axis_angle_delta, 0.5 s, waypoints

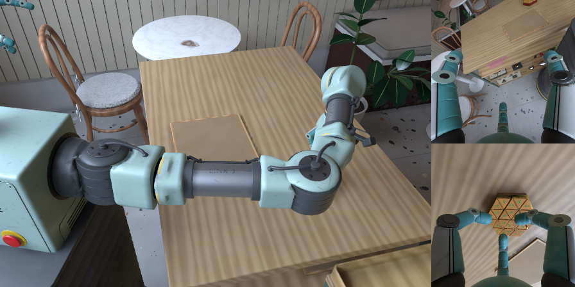R 354 -671 84, 6 -7 -100, -40 91 -9, 42, tips 0 -30 133, 25 15 132, -25 15 132. L 456 210 325, 24 -78 -58, -92 -38 12, 142, tips 0 82 147, 71 -41 147, -71 -41 147. Base. Camera -375 -493 738, 74 13 -66, 17 -99 0

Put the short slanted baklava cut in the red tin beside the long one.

right position: -3.4 4.9 6.9; rotation: -0.84 -0.54 0.00 14.4; thumb: 0.0 0.0 0.0; index: 0.1 0.0 0.1; middle: 0.0 0.0 0.0
left position: -0.1 0.0 0.0
base: 0.0 0.0 0.0
